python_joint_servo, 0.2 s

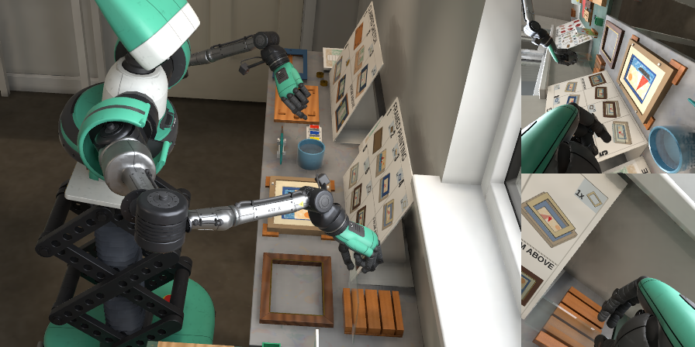R joints 121 69 -118 104 68 -49 45, 582 -323 160, 4 -1 -100, 100 -1 4, 15, tips 15 32 124, 24 62 125, 6 62 125, -10 40 66, -21 39 60. L joints 2 51 18 127 85 -71 -80, 462 267 177, 65 0 -76, 0 100 -1, 26, tips 15 -18 124, 15 -75 125, 6 -43 74, -10 -40 66, -22 -39 60. Torso joints 213. Base. Camera 368 -1507 1316, -1 79 -61, 100 4 4
right.servo_j([2.108, 1.209, -2.064, 1.817, 1.183, -0.862, 0.787])
right.gripper.move(0.015)
right.move_thumb(0.015, 0.032, 0.124)
right.move_index(0.024, 0.062, 0.125)
right.move_middle(0.006, 0.062, 0.125)
right.move_ring(-0.010, 0.040, 0.066)
right.move_little(-0.021, 0.039, 0.060)
left.servo_j([0.040, 0.896, 0.315, 2.223, 1.484, -1.233, -1.402])
left.gripper.move(0.026)
left.move_thumb(0.015, -0.018, 0.124)
left.move_index(0.015, -0.075, 0.125)
left.move_middle(0.006, -0.043, 0.074)
left.move_ring(-0.010, -0.040, 0.066)
left.move_little(-0.022, -0.039, 0.060)
torso.move(0.213)
base.move(0.000, 0.000, 0.000)

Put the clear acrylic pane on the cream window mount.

right.servo_j([2.079, 1.192, -2.069, 1.793, 1.192, -0.853, 0.781])
right.move_ring(-0.010, 0.041, 0.066)
left.move_index(0.015, -0.076, 0.125)
left.move_little(-0.021, -0.040, 0.060)
